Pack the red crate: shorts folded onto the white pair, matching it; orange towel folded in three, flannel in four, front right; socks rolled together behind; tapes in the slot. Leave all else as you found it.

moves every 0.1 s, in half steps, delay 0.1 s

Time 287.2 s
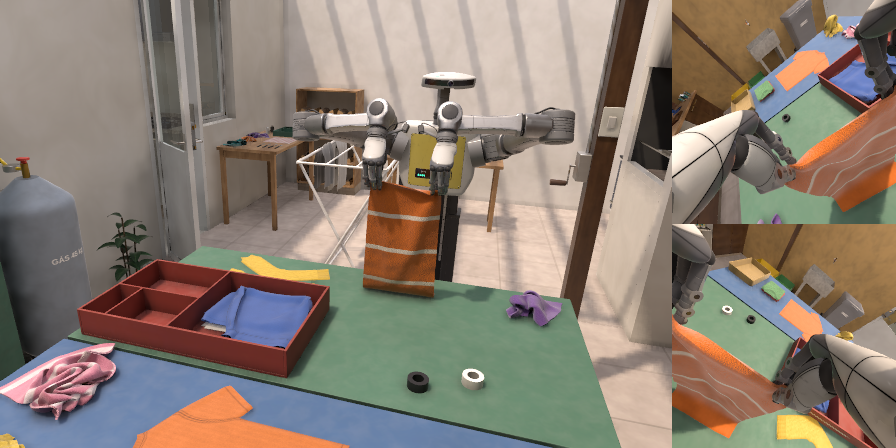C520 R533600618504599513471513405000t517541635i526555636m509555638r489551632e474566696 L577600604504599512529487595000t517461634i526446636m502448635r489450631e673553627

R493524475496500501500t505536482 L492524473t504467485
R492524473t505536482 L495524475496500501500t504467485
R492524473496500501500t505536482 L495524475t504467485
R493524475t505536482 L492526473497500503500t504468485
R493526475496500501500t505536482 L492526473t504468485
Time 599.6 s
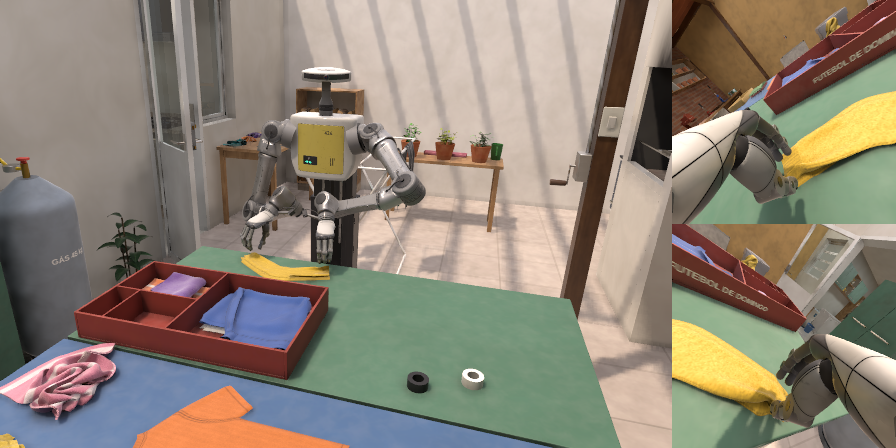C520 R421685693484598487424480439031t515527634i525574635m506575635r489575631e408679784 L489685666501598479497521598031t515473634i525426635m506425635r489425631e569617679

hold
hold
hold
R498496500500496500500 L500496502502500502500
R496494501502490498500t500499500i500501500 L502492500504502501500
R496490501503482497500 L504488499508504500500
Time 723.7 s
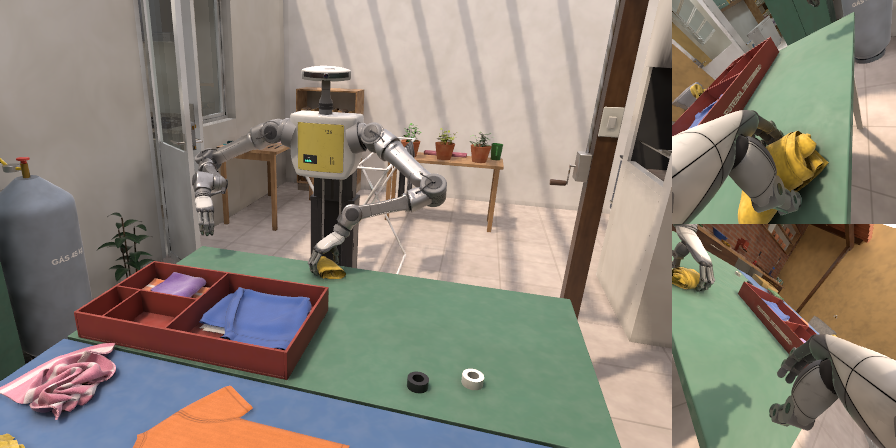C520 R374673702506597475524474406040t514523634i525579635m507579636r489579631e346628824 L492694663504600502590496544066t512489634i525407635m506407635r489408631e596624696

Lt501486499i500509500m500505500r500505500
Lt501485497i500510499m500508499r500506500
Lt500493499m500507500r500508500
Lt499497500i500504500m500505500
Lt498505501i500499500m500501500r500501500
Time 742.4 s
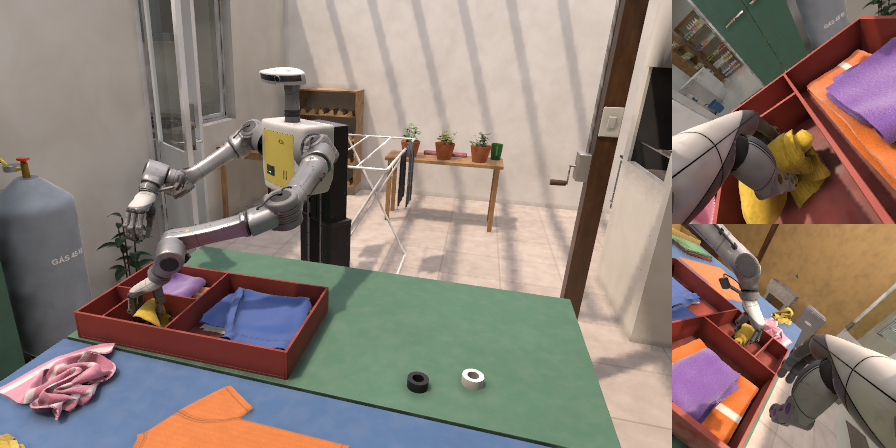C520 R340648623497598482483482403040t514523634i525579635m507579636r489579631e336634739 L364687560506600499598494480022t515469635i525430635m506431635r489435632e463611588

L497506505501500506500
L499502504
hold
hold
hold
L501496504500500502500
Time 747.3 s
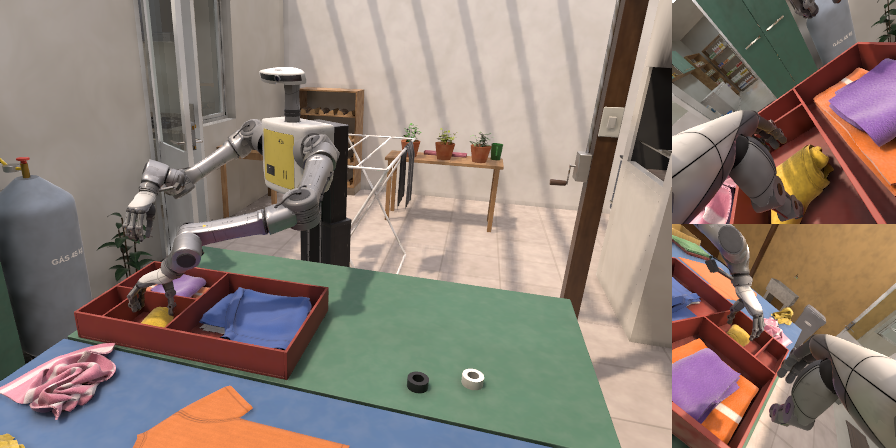C520 R340648623497598482483482403040t514523634i525579635m507579636r489579631e336634739 L370676559493600501598507483085t510500634i525398635m507399635r488398631e477607584

L501464504499496496500i500501500r500501500
L503466503499496496500t500496500i500502500m500501500
L505468505499496496500t500499500i500501500
L509468504499496496500t500499500i500501500r500501500
L513468503499494496500t500494501i500504501m500503500r500503500e505476495
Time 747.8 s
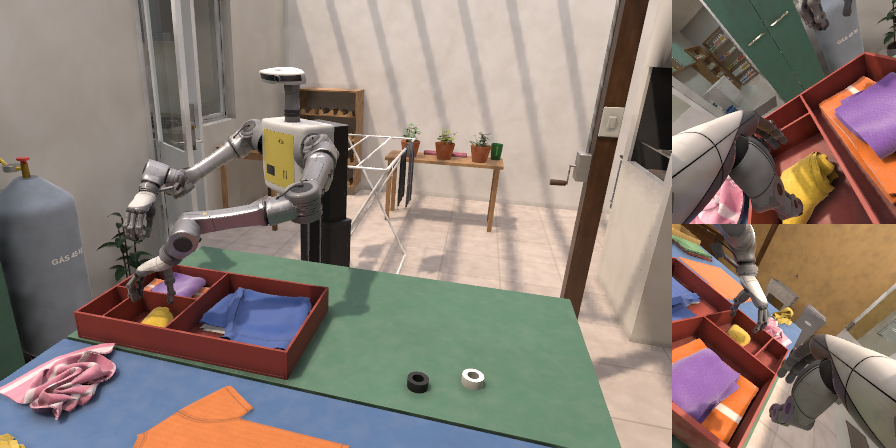C520 R340648623497598482483482403040t514523634i525579635m507579636r489579631e336634739 L371668559497600500599503486082t511498634i525400635m507399635r488399631e479601582

L513468505500494498500t500498500i500502500
L516468507500494498500t500495500i500503500m500501500r500504500
L518470506500492498500t500503499i500498499m500501500r500501500
L522472506500492498500t500500499i500501500m500504500r500503500
L520474506500492498500t500498500m500501500
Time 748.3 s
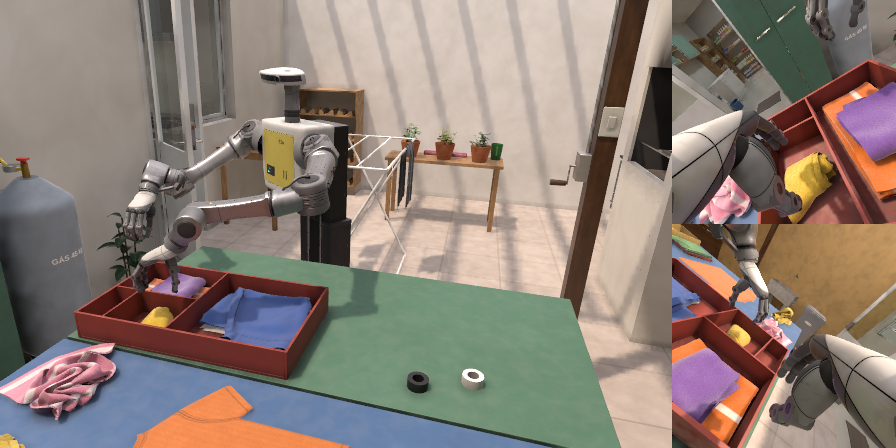C520 R340648623497598482483482403040t514523634i525579635m507579636r489579631e336634739 L375660560499600499600501493077t511495634i525402635m507403635r488403631e484595581

L517478504502494498500t500489500i499507500m500503499r500503500
L513484505502496498500t500498500i500502500m500502500
L509486504500496500500t500497500i500501500
Lt499503500
hold
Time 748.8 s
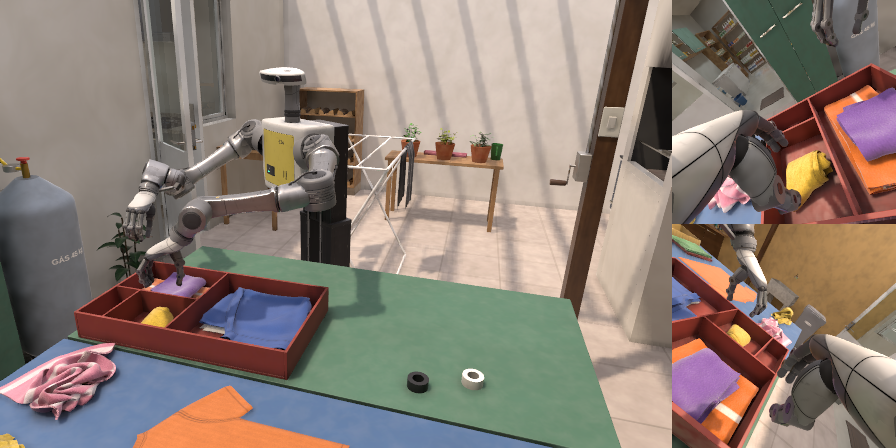C520 R340648623497598482483482403040t514523634i525579635m507579636r489579631e336634739 L378657560499600499600501498068t512490634i525406636m507406635r488406631e488593581

L501498504
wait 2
Rt499496501i499505501m500496498r500499499
Rt498487502i497516502m499481486r499485493
Rt496477501i495526501m499471467r499468474
Rt496474498i494525498m500475457r500467453
Rt497481497i494516496m501488466r500482453
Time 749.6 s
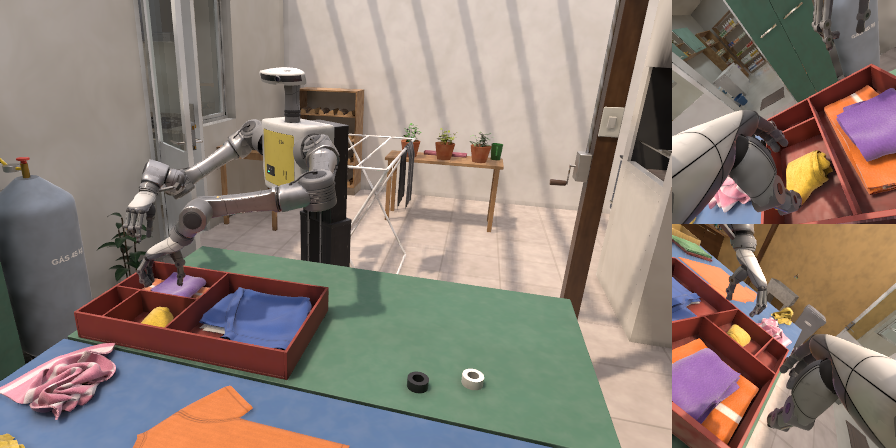C520 R340648623497598482483482403057t511504636i521602637m505553610r489553613e336634739 L378657560500600500600500498069t512491634i525406636m507406635r488406631e488593581

Rm501498480r501496474
Rm501500491r501501489
Rr501501495
Rt500499500
B499504502
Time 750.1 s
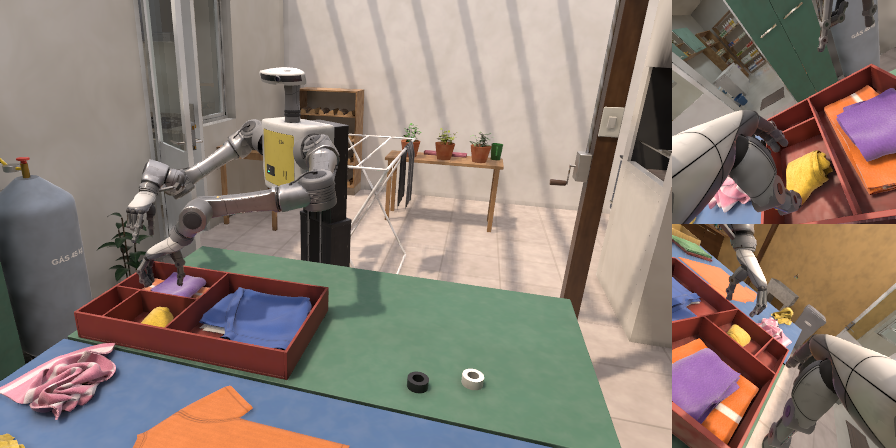C520 R340648623497598482483482403071t509490633i516608636m507547581r489543572e336634739 L378657560500600500600500498069t512491634i525406636m507406635r488406631e488593581

B497510506
B495517510
B494523513
B492530517
B489537522
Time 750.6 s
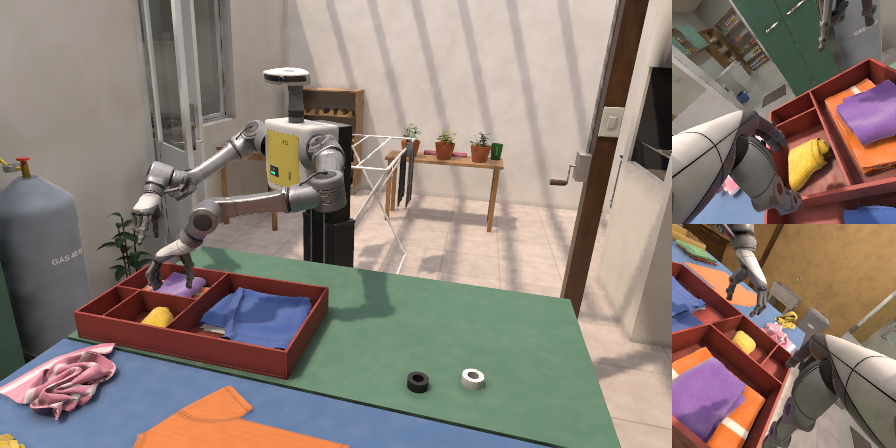C520 R350648615498598482486482403071t509490633i516608636m507547581r490544572e345634728 L391657552500600499600500501069t512491634i525406636m507406635r488406631e503592576

B487543525
B486548528
B485553531
B483557533
B482561536
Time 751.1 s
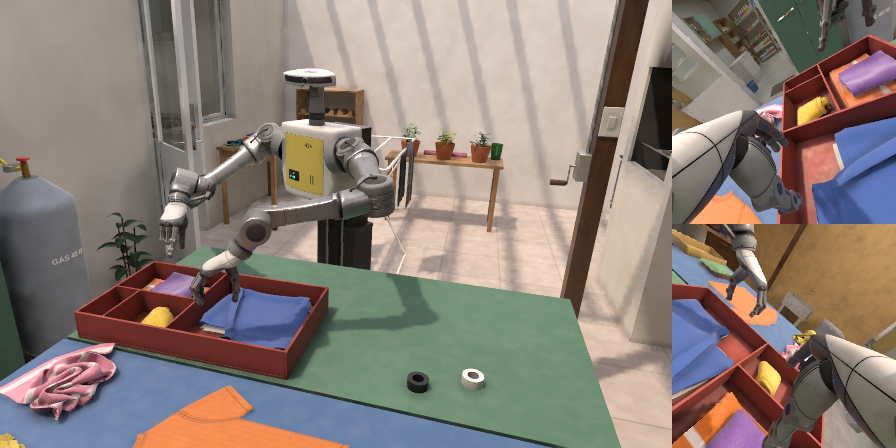C520 R385648589500598482496482402071t509490633i516608636m507547581r490544572e370634699 L432657531500600499599500511069t512491634i525406636m507406635r488406631e543592565

B481564537
B480566539
B479567540
B479568540
B479569540
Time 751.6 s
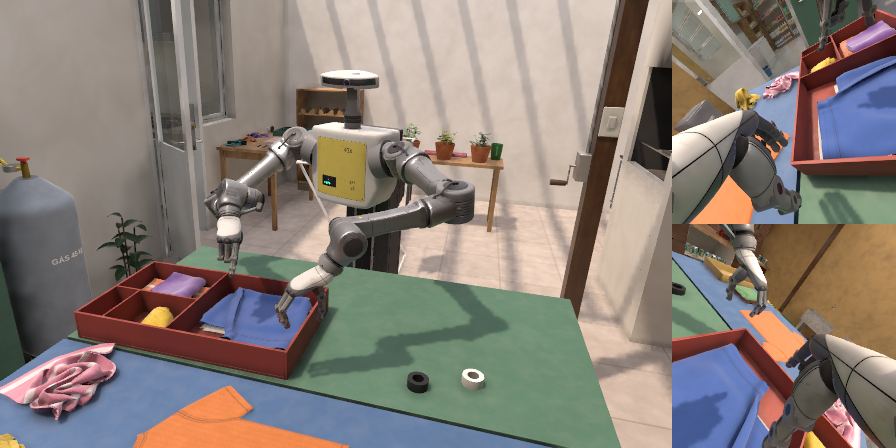C520 R439648559502598482510482402071t509490633i516608636m507547581r490544572e408634666 L494657508500600500597500525069t512491634i525406636m507406635r488406631e599592559

B479568540
B480566539
B481564537
B481562536
B482558534
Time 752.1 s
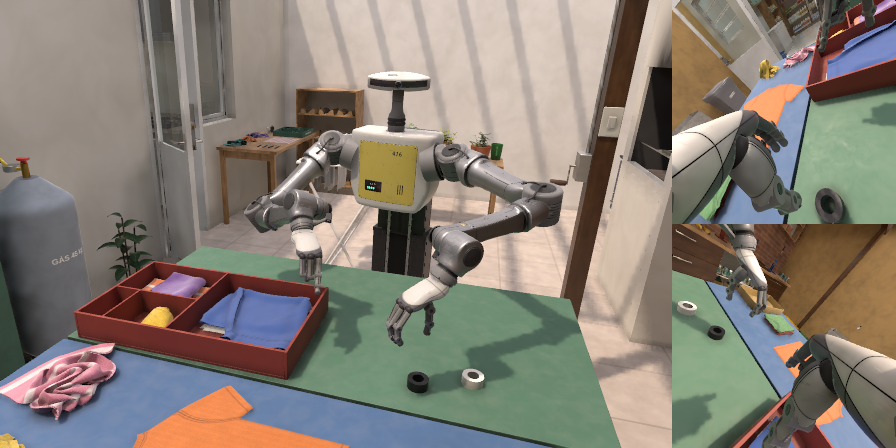C520 R497648537504598483524482405071t509490633i516608636m507547581r490544572e450634639 L558657495500600499592501539069t512491634i525406636m507406635r488406631e654592560

B484554532
B486549529
B487544526
B489538522
B491532518
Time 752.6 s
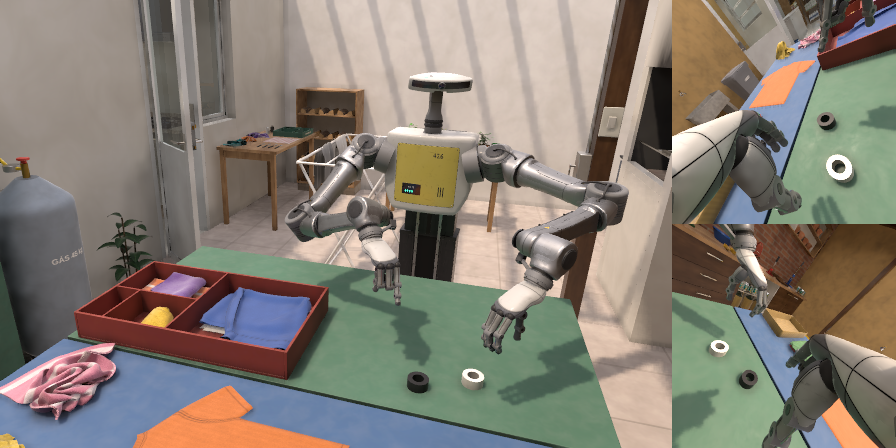C520 R542648526506598484535482408071t509490633i516608636m507547581r490544572e482634623 L608657491500600499587501549069t512491634i525406636m507406635r488406631e694593566

B493525515
B495519511
B497512507
hold
hold
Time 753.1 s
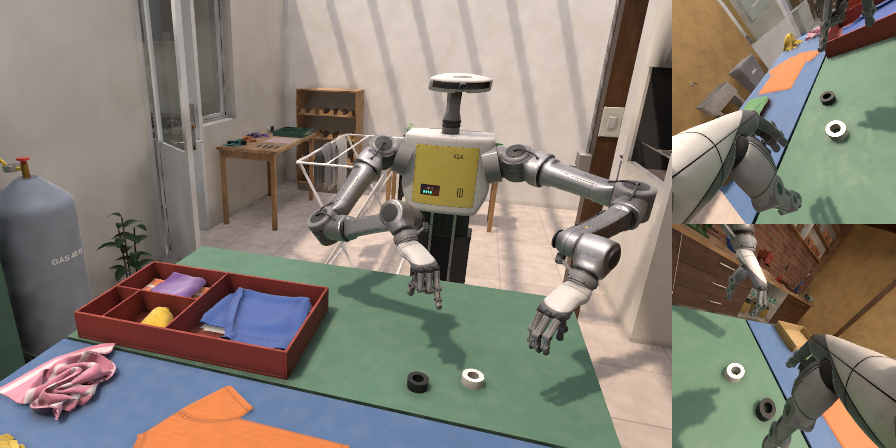C520 R560648523507598484539482409071t509490633i516608636m507547581r490544572e494634618 L628657491500600499585501553069t512491634i525406636m507406635r488406631e707593569

hold
R498500500t500501500i500503499 L493498506t500499500r500501500
R502502498t500504501i500501500 L491500506500498500500t500494500i500503500m500502500r500503500
R501504494502500502500t500505501i500499500m500500499 L483502508t500499500i500501500r500501500
R498506492502502502500t500510502i500493501m500500497r500500498 L473502510502498498500t500498500i500504500m500504500r500503500
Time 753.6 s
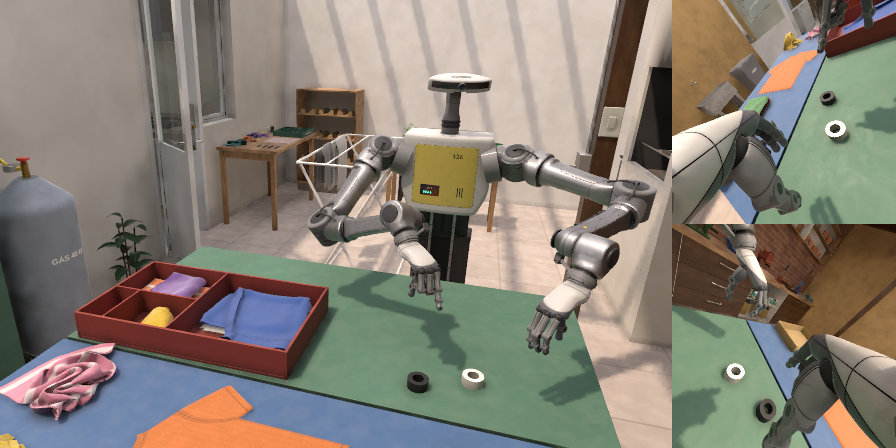C520 R560648522507598484539483409069t509492634i516608636m507547581r490544572e494634618 L626657492500600499585500553065t512488634i525407636m507407635r488408631e706593568

R496510489502502502500t500503500i500500499m500501500r499500500 L468504511502496498500t500499500i500501500m500501500r500504500
R493514487502502502500t500502499i500499499m500500501 L464506512502496498500t500490500i500505500m500502500r500505500
R493514487t500500499i500498499r500500501 L464510514500496498500t500498500i500502500m500503500r500502500
R496516489502502502500t501503500i500495500 L464510514500496498500t500497500i500505500m500505500r500504500
R497516488t501505500i500494500 L466510513502496498500t500499500i500505500m500505500r500504500
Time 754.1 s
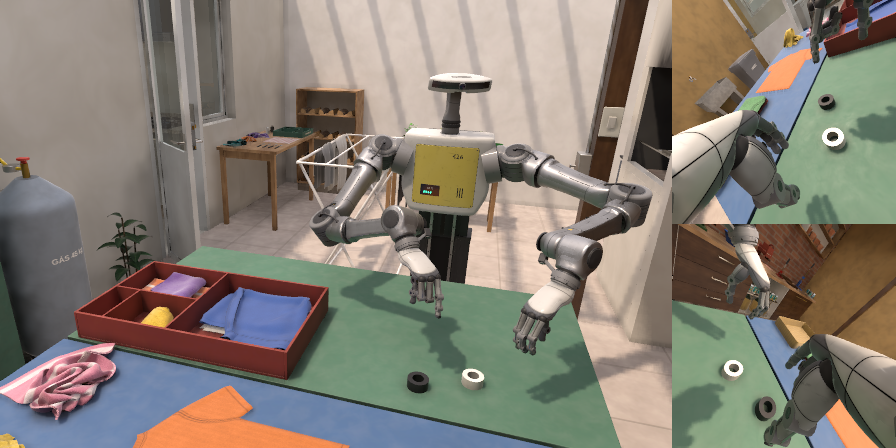C520 R558652519505599487538486408060t510498634i516602635m507547580r489544572e496633616 L617660494502600501583498556056t513484634i525412636m507411636r489412631e702596566

R497516488502502502500t501506500i500494500 L466510511502498498500t501497500i500505500m500505500r500505500
R494518489i500495500 L468512511502498498500i500502500m500501500
R494518489502502502500t501505500i500494500 L468512511500498498500t501490498i500506499m500503499r500504500
R494520489502502502500t501504500i500494500 L468512511500496498500t500499500i500502500m500502500r500501500
R496520491502502502500t501505500i500494500 L470514511502498498500t500499500i500504500m500505500r500504500
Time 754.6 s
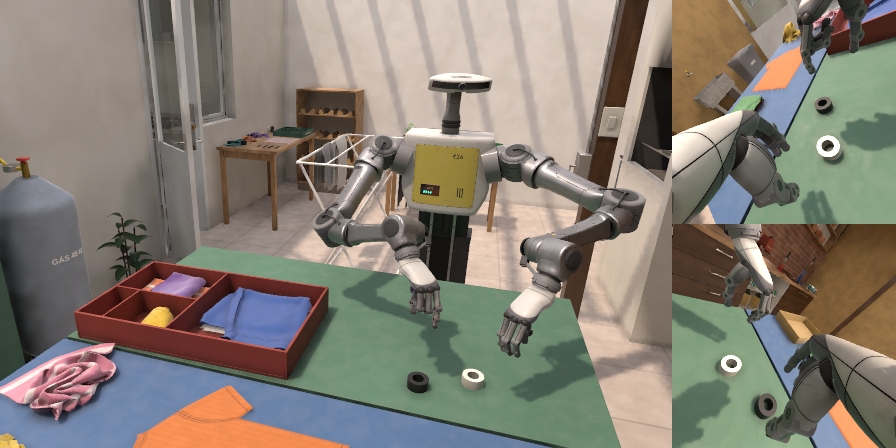C520 R558658515504599490536489407047t511506634i516593635m507547580r489544572e499633614 L608663496504600502581496558042t514477633i525419635m507417635r489419631e696599563

R498522490502502500500t501504500i500495500 L472516510502498498500t500500501m500505500
R498522490502502500500t501505500i500495500 L472516510t500493499i500504499m500501499r500504500
R496522491502502502500i500495500 L473516508502498498500t501482496i499509498m500503499
R494522491502502502500t501504500i500495500 L473516508t500499500i500502500m500503500r500503500
R494522491502502502500t501506500i500496500 L473516508t499503501i500500501r500502500e471506490
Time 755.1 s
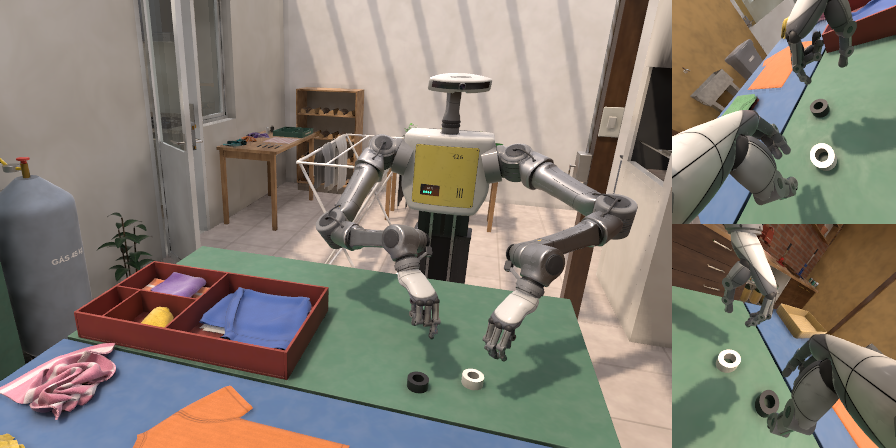C520 R557664512503600492535492407037t512513634i516584635m507547580r489544572e502634613 L601668498506600504580493560026t516467632i524427634m507422634r489423631e690603561

R496522493502502502500t501509500i500496500 L475518509500498498500t499503502m500499501r500502500e474506491
R496522493502502502500t500501500i500498500 L477516509502498498500t500490498i500505499m500501500e472516494
R496524493502504502500t500506499i501490498m500500498r500500498 L479518509502500498500t500499500i500502500m500503500r500502500e472518494
R496526493t500499500i500499500m499500500r500499500 L479520507t499500500m500501500
R496528493502502502500t500502500i499498500r500500501 L479520507500500498500t500497500i500502500m500502500r500502500
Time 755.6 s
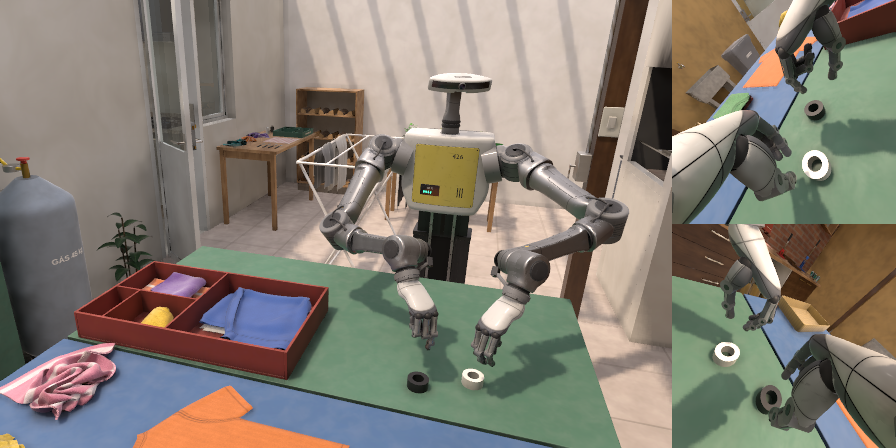C520 R556671509502600495532495406024t514521634i517575634m507547579r489544571e505635612 L595673500507600505580491560025t516468633i524428635m506425635r489426631e684605560

R497528495502502502500t500503501i499499501m500500501r500500501 L479522507502500498500t500502501i500501500m500502500
R497528495502502502500t501505500 L481524506t499500500i500501500m500501500r500502500
R497530495502502502500t501505500i500496500 L483526506t500494498i500504499m500503499r500501500
R497530495502502500500t501505500i500495500 L484526503500500498500t500501500i500501500m500502500r500501500
R499528496502502500500 L486524503502500498500t500499500m500500501
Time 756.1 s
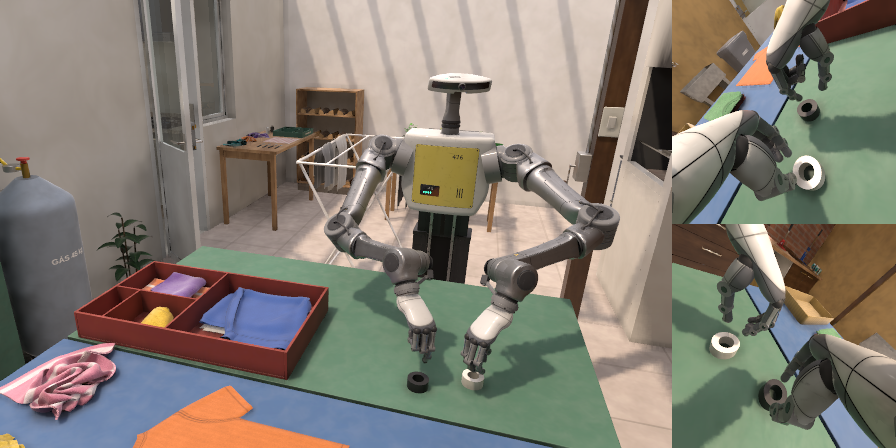C520 R555680506500600498531498405019t514525634i516574635m507547580r489543572e509637611 L590681500509599506579489560019t516465633i524431635m506428635r489429631e678610559

R498524498502502502500t501504500i500497500 L487520505t500497500i500501500m500501500
R498518498t500502500 L491514504t499503501i500498501m500499500
R498512500500502500500t500506499i501493499m500500499r500500498 L495510505t500499500i500501500m500502500
Rt500500501i500499500m500501500r500500499 Lt499504501i500499501
Rt500501500i500499500 Lm500501500
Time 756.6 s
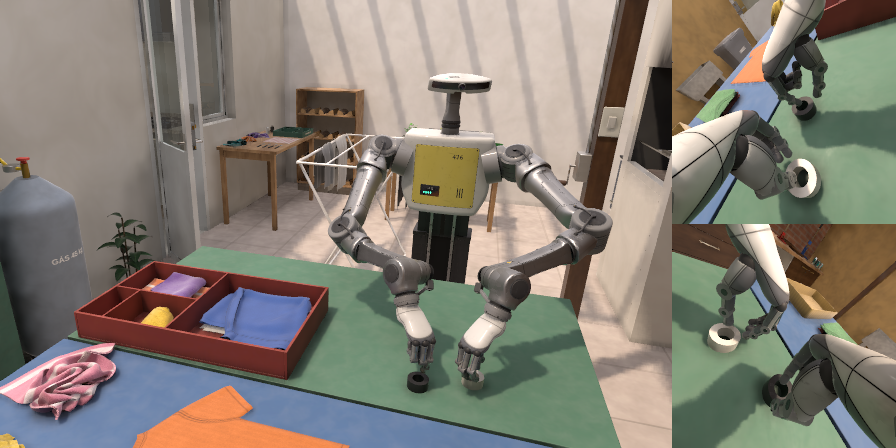C520 R555685505500600500529500404009t515531634i517567635m507547580r489543571e511637611 L588685501510599507579488560021t516466634i524430635m506429635r489429631e676612559

R500498502i499503500m500500501r500500501 L498498502
hold
hold
hold
L502496502
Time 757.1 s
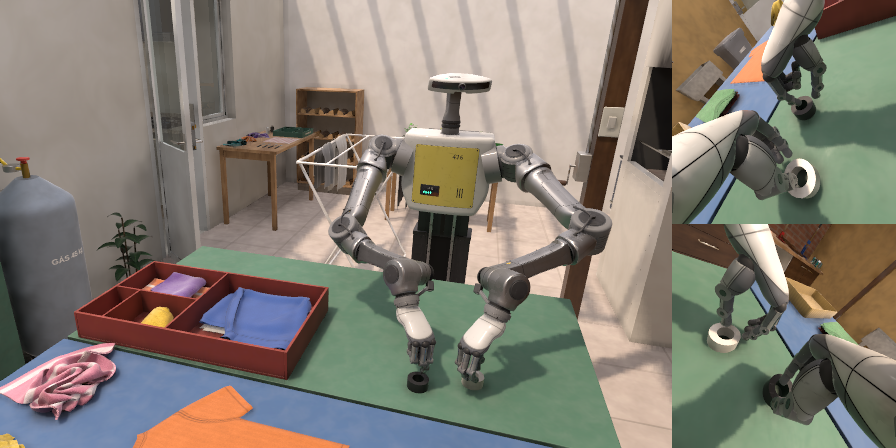C520 R555685505500600500529500404011t515531634i516569635m507547581r489543571e511637610 L588686501510599507579488560023t515469634i524429636m506429635r489429631e676612559

R501496504
hold
hold
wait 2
R498500502 L497500505
R494502501 L495502505
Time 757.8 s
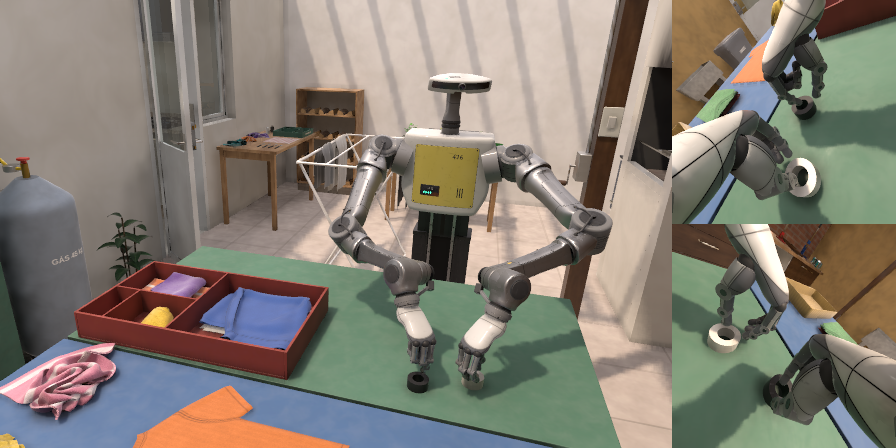C520 R555685505500600500529500404011t515531634i516569635m507547581r489543571e511637610 L588685501510599507579488560023t515469634i524429636m506429635r489429631e676612559

R492502502 L495502503
R490502502 L493502504
R492504502500498500500 L491504504
R494506501 L493506506500498498500
R496506501500500500500 L497506505
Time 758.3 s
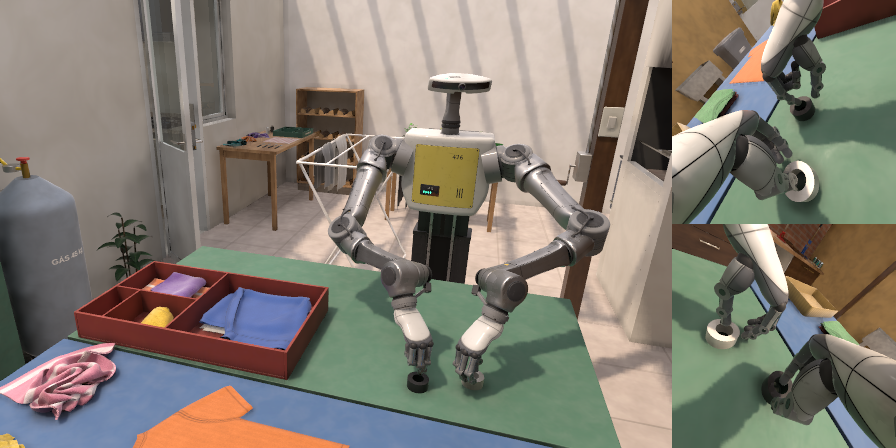C520 R553687505500600500530500405011t515531634i516569635m507547581r489543571e511637611 L586687501510599507579488560023t515469634i524429636m506429635r489429631e674614559

R498506502 L499506504500500500500
R498506502 L498506502
R498508502 L500506502
R499510504 L500508502
R499510504 L500508502
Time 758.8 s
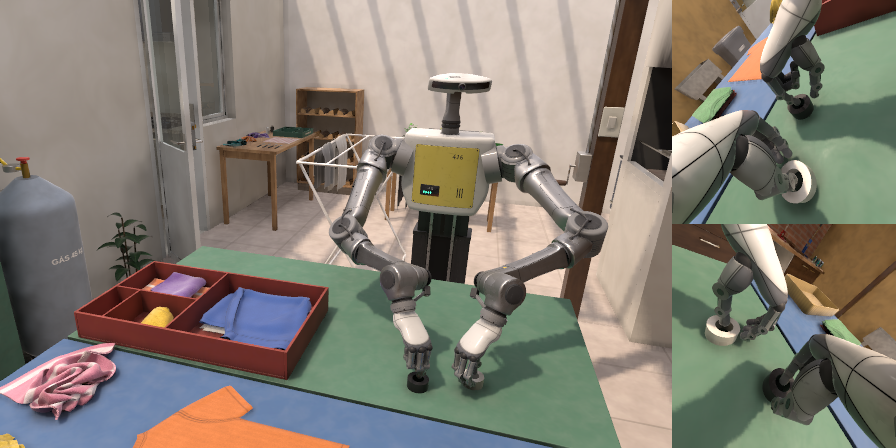C520 R553690505500600500530500405011t515531634i516569635m507547581r489543571e512638611 L586690501510599507579487560023t515469634i524429636m506429635r489429631e673615559

R498508502 L498508502
R500506502 L498508502
R500506502 L499508504
R498506502 L499506504
R498504502 L498504502
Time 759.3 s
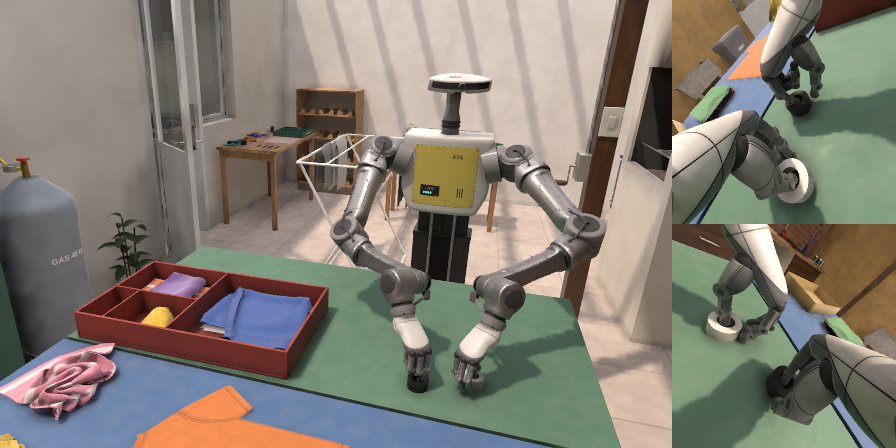C520 R553692505500600500530500405011t515531634i516569635m507547581r489543571e513639611 L586692501510599507579487560023t515469634i524429636m506429635r489429631e673617560

R499502504 L498502502
hold
hold
R500498502 L500498502
hold
Rt500502500i500498500 Lt501497500i500505499m500503500r500503500
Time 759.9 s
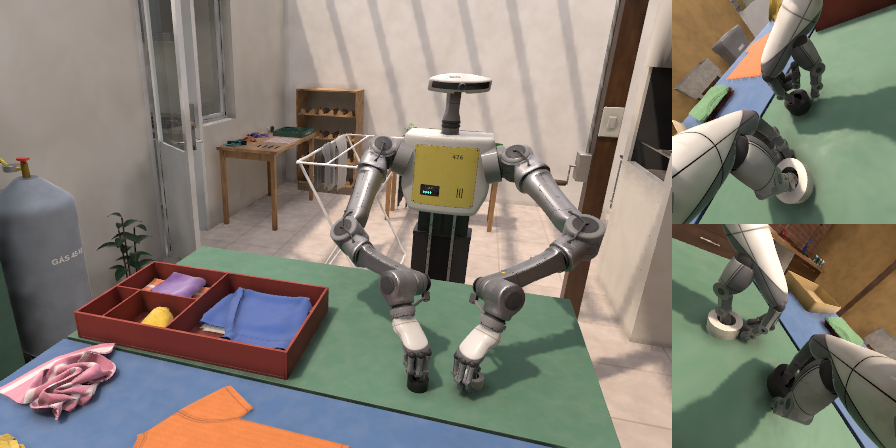C520 R553693505500600500530500405011t515531634i516569635m507547581r489543571e513639611 L586693501510599507579488560023t515469634i524429636m506429635r489429631e672617560

Rt500504500i500497500 Lt501495500i500507499m500505500r500505500
Ri500497500 Lt501495500i500506500r500505500
Rt500504500i500496500 Lt501495500i500505500m500505500r500505500
Rt500503500i500496500 Lt501496500i500505500m500505500r500505500
Rt500503500i500496500 Lt501496500i500506500m500505500r500505500
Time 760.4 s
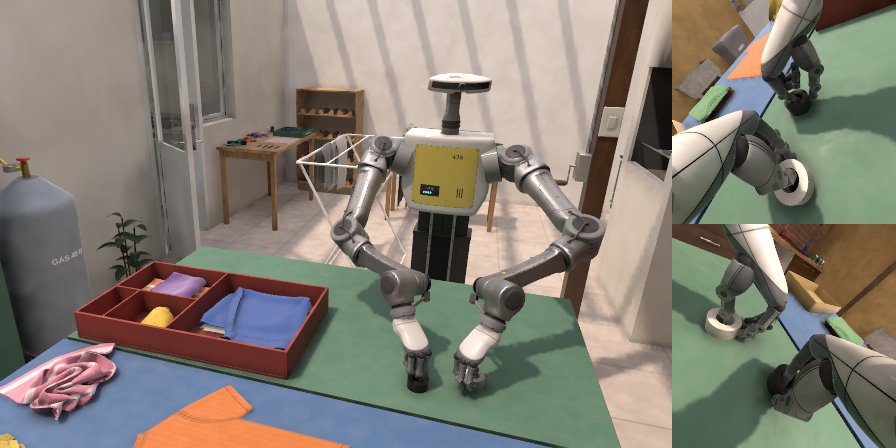C520 R553693505500600500530500405003t516536634i517564635m507547580r489543571e513639611 L586693501510599507579488560009t516462635i525438636m506437635r489436631e672617560

Rt500503500i500496500 Lt500501500i500501500m500505500r500505500
Rt500503500i500496500 Lt500496499i500502499m500501500r500506500
Rt500501500i500499500 Lt501490497i499504498m500501499
Rt500506498i501494498m500500498r500500499 Lt502484495i499507497m500501498
Rt501511496i502489495m500500496r500500497 Lt502484495i499508497m500503498
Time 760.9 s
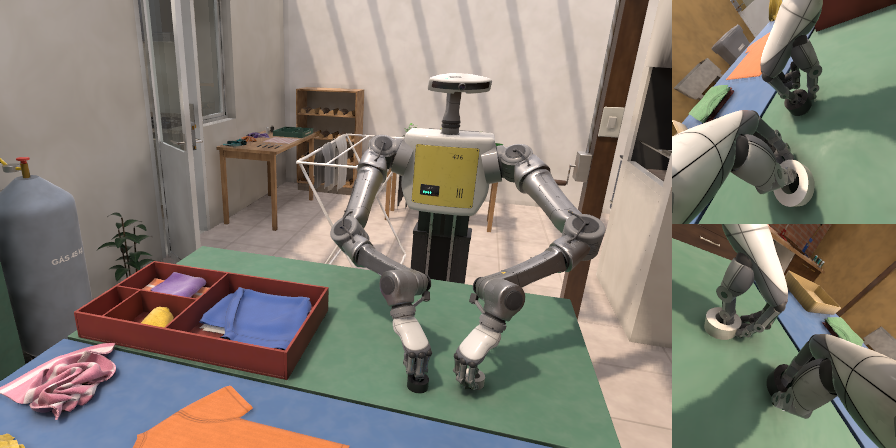C520 R553693505500600500530500405000t517538634i517562636m507547580r489543571e513639611 L586693501510599507579488560006t517461634i525439636m507438635r489444631e672617560

Rt501513495i502487495 Lt501486495i499509497m500505498
Rt501513496m500500497r500500497 Lt501487496
Rt501513496m500500497r500500497 Lt501487496
Rt501513496m500500497r500500497 Lt501487496
Rt501513496m500500497r500500497 Lt501486496
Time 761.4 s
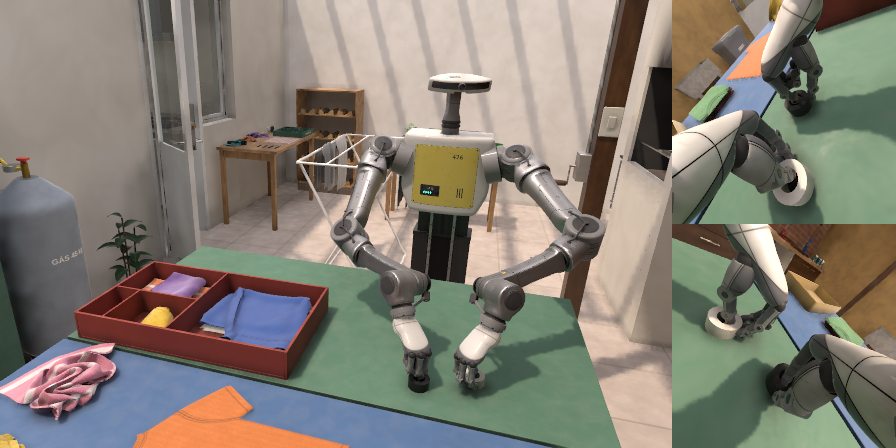C520 R553693505500600500530500405000t517540634i517561635m507547575r489543566e513639611 L586693501510599507579488560006t517460634i525439636m507438635r489444631e672617560

Rt501513496m500500497r500501497 Lt501486496
Rt501512496m500500497r500501497 Lt501486496
Rt501512496m500500497r500501497 Lt501486495
R498496502t501512496m500500497r500501498 L499496504t501486495
R498490502t501512496m500501497 L501492504t501487495
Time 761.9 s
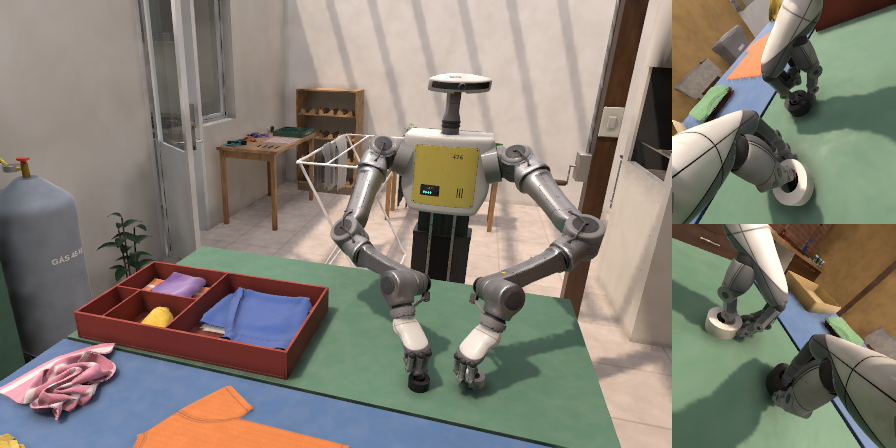C520 R553693505500600500530500405000t517540634i517561635m507547570r489545561e513639611 L586693501510599507579488560005t517460634i525439636m507438636r489444631e673617560

R498484502t501512496r500502499 L500486502t501487495
R499480504t501512496 L500480502
R497476505t501512496 L500476502
R497472505t501512496 L500470502
R497470503t501512496 L500470502
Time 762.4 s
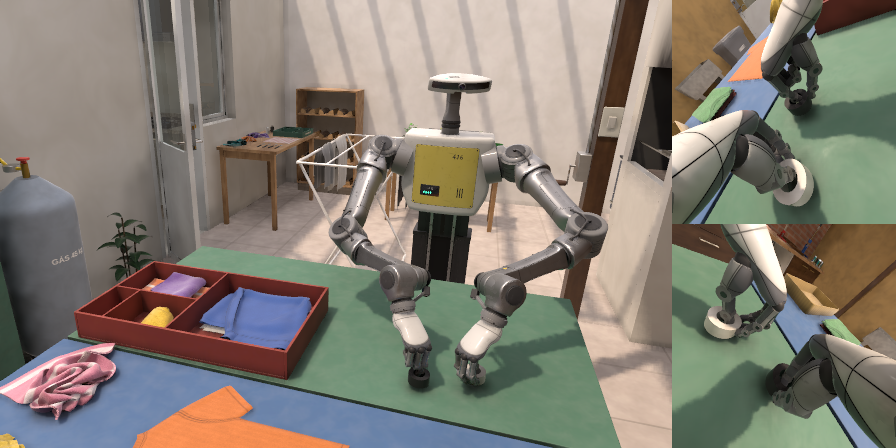C520 R553688505500600500530500405000t517540634i517561635m507548568r489547560e511638611 L586688501510599507579488560005t517460634i525439636m507438636r489444631e674614559

R497474503t501512496 L500474502
R498478502t501512496 L501478504e497484495
R499482504t501512496 L500482502
R499486504t501512496 L500488502
Rt501512496
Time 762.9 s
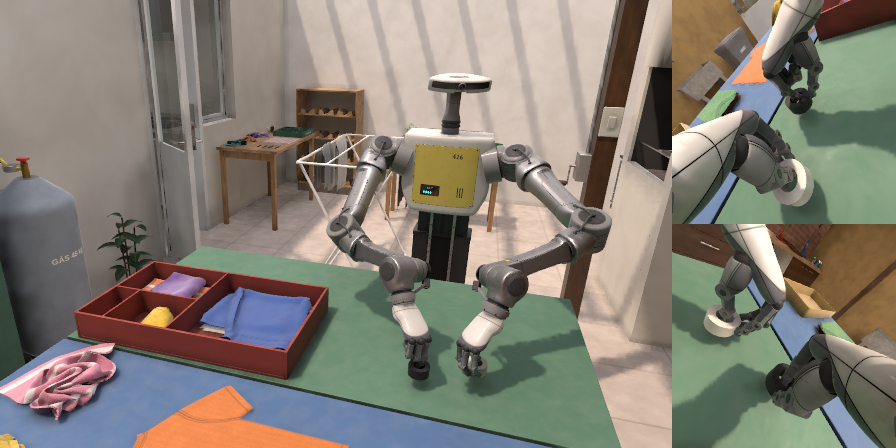C520 R552683505500600500530500405000t517540634i517561635m507548568r489547560e509636611 L587683501510599507579488560005t517460634i525439636m507438636r489444631e675611559

Rt501512496
R498498502t501512496
Rt501512496
R498494502t501512496 L500494502
R497490503500502500500t501513496 L503488503
R493482504500504500500t501513496e495488495 L507478505498498502500t502487496m499506497
R488474503498504500500t501512496 L511472506
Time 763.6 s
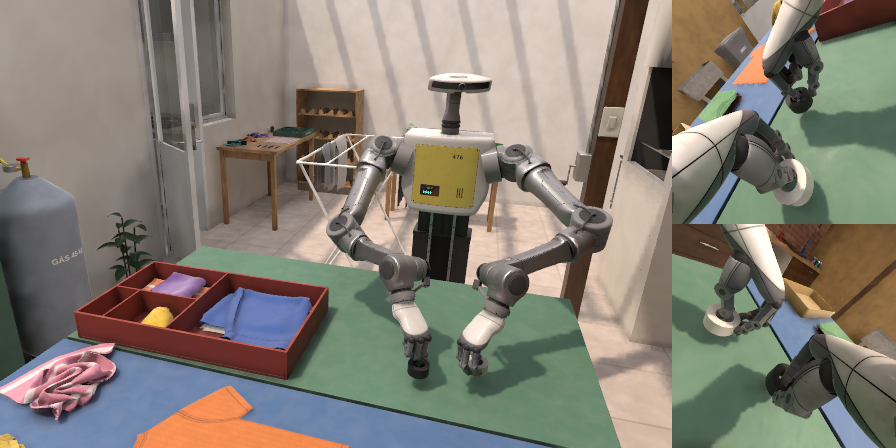C520 R552682505500600500529500404000t517540634i517561635m507548568r489547560e508635610 L587682501510599507579488560005t517460634i525439636m507438636r489444631e677610559

R484468501498506500500t501512496 L515466505498498502500
R482462502498508498500t501512496 L517458504498496502500
R480458502498508498500t501512496 L519452504498494502500
R480458502498508500500t501512496 L519450504498496502500
R482458502498508500500t501512496 L518452506498496502500
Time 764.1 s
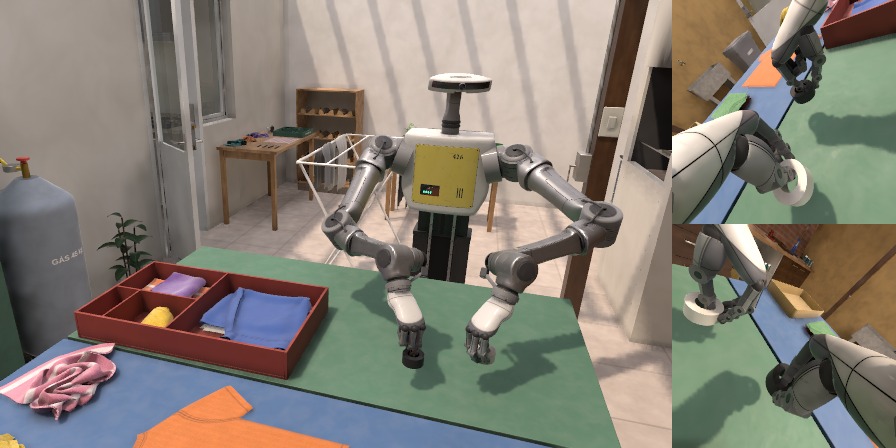C520 R547673505500600498523498403000t517540634i517561635m507548568r489547560e505633611 L592672501507600506577491563005t517460634i525439636m506438635r489444631e684605560

R482456502498508500500t501512496 L520452506498496502500
R480460502500508500500t501512496 L519456504498496502500
R484464501500506500500t501512496 L515462505498496502500
R488470501498506498500t501512496 L511468504
R490478502t501512496 L509474504498498500500
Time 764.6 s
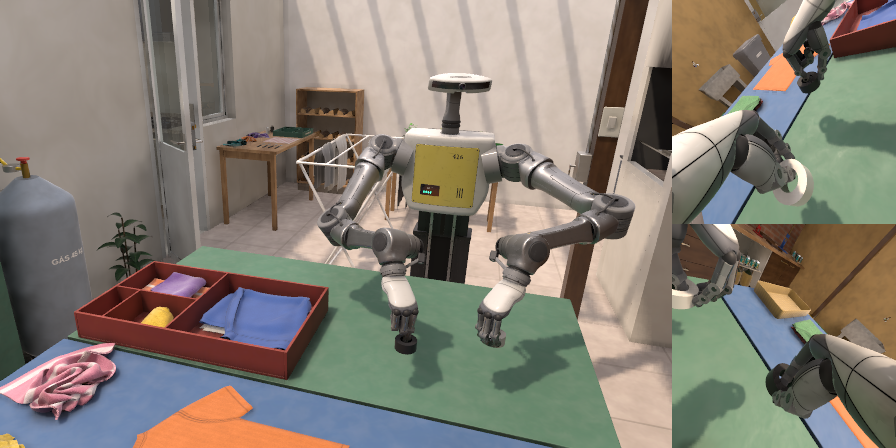C520 R543663504500600497516497401000t517540634i517561635m507548568r489547560e502630610 L596661502504600504575494566005t517460634i525439636m506438635r489444631e691600561

R493486504500502500500t501512496 L507482503
Rt501512496
R498496502t501512496
Rt501512496
Rt501512496
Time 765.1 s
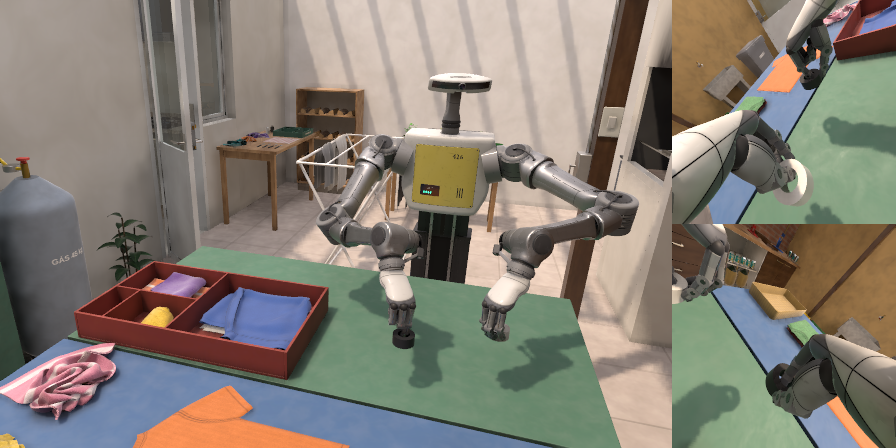C520 R542660504500600497514497401000t517540634i517561635m507548568r489547560e501629610 L598658502504600503574495567005t517460634i525439636m506438635r489444631e692599561

Rt501512496
Rt501512496 B502495498
Rt500512496 B504487495
Rt500512496 B506479493
Rt500512496 B508473490
Rt500512496 B510466487
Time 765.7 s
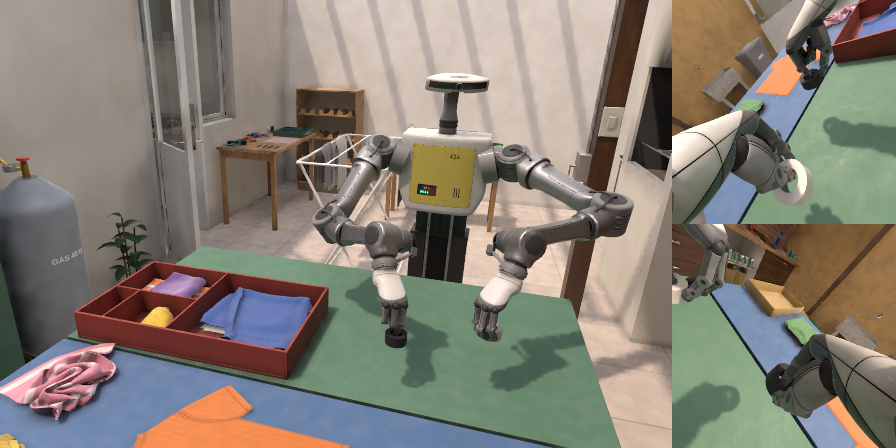C520 R532660505500600497513497401000t517540634i517561635m507548568r489547560e491629613 L588658502504600503575495566005t517460634i525439636m506438635r489444631e680599559

Rt500512496 B512460485
Rt500512496 B514454483
Rt500512496 B516449481
Rt500512496 B517444479
Rt500512496 B517440478
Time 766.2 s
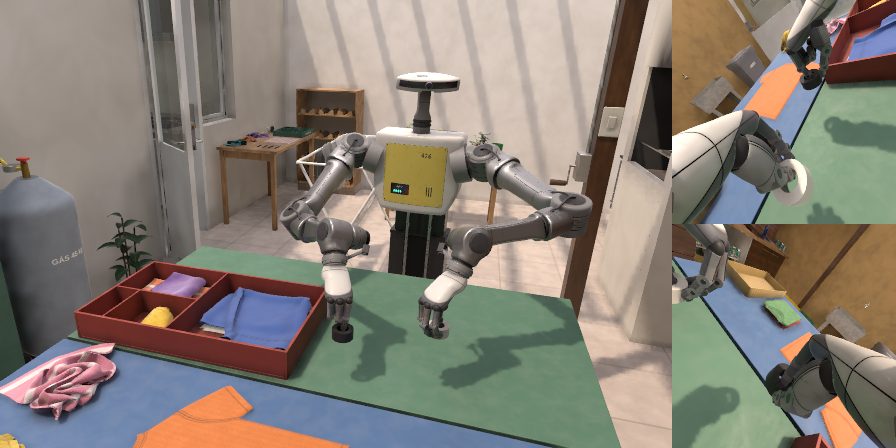C520 R496660511500600497507497400000t517540634i517561635m507548568r489547560e460629621 L551658504504600503579495561005t517460634i525439636m506438635r489444631e645599556

Rt500512496 B518436476
Rt500512496 B520433475
Rt500512496 Lt502487496i498510497 B520431475
Rt500512496 B520430474
Rt500512496 B520430474
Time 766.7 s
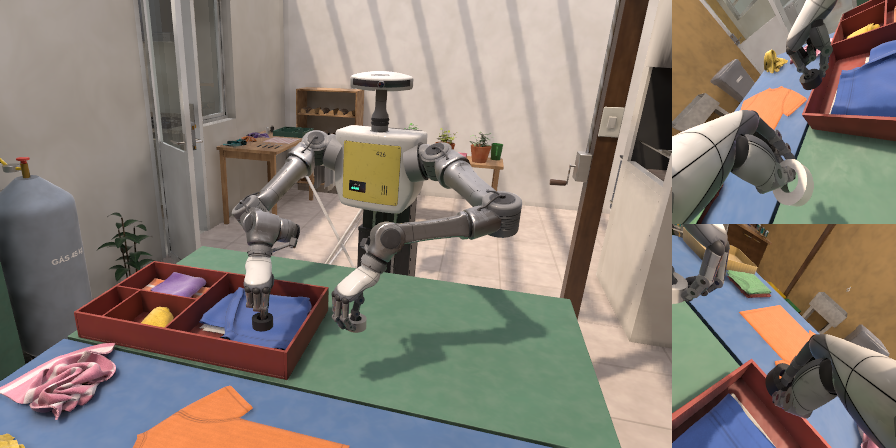C520 R443661524500600497497497400000t517540634i517561635m507548568r489547560e417629637 L498658512505600503584495553005t517461634i525440636m506438635r489444631e595599555

Rt500512496 B520431474
Rt500512496 B520432475
Rt500512496 B519434475
Rt500513496 B518437476
Rt500513496 B518440478
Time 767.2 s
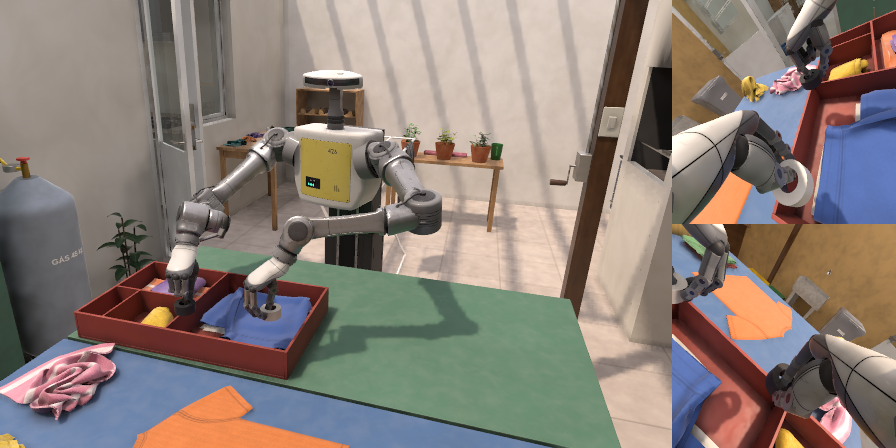C520 R390661542500600497488497401000t517540634i517561635m507548568r489547560e375629657 L443658525505600502589495545005t517461634i525440636m506438635r489444631e545599558

Rt500512496 B517444480
Rt500512496 B515449481
Rt500512496 B513454483
Rt500512496 B512460485
Rt500512496 B510466487
